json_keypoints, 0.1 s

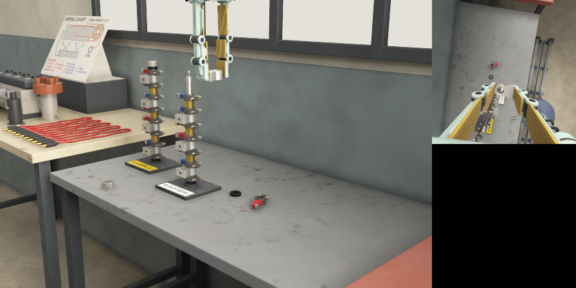R 570 -550 1074, 1 -2 -100, -100 0 -1, 52. Camera -299 -1497 1227, 66 71 -26, 73 -68 -1
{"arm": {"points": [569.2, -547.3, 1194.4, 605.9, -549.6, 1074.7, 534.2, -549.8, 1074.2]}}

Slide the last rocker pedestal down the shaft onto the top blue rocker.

{"arm": {"points": [581.8, -503.1, 1218.9, 613.1, -503.3, 1098.9, 550.8, -503.1, 1098.9]}}
